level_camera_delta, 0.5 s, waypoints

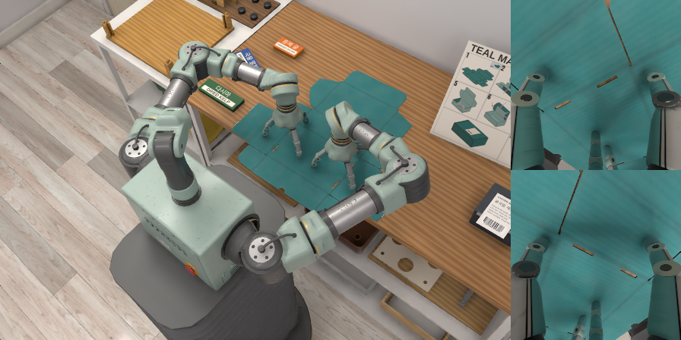R 106 1332 887, 0 100 1, -66 1 -76, 142, tips 0 -82 147, 72 41 146, -71 42 146. L -43 1331 1019, 0 100 0, 66 -1 75, 142, tips 0 81 147, 71 -42 147, -71 -42 147. Base. Camera 1346, -10 83 56, 99 12 0

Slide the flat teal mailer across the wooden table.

R479503475499502500500t500502501i497500501m502501501 L480503479500502500500t500499501i499500501m503500500 B500500500
